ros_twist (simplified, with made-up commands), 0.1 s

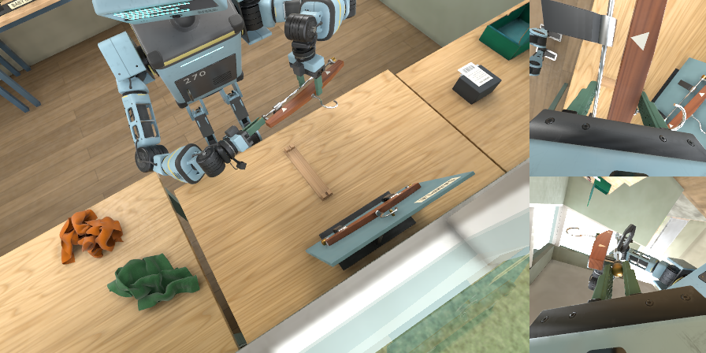R 485 57 283, -27 96 -1, -73 -21 -65, 18. L 458 266 293, 21 5 -98, 94 27 21, 68. Base. Camera 1051 -110 1074, -43 10 -90, 46 88 -12

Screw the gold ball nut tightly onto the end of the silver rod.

right_twist: {linear: {x: -0.002, y: 0.000, z: 0.004}, angular: {x: -0.50, y: 1.90, z: -0.04}}
right_gripper: {position: 0.000}
left_twist: {linear: {x: 0.000, y: 0.000, z: 0.000}, angular: {x: 0.00, y: 0.00, z: 0.00}}
left_gripper: {position: 0.028}
cmd_vel: {linear: {x: 0.000, y: 0.000}, angular: {z: 0.00}}
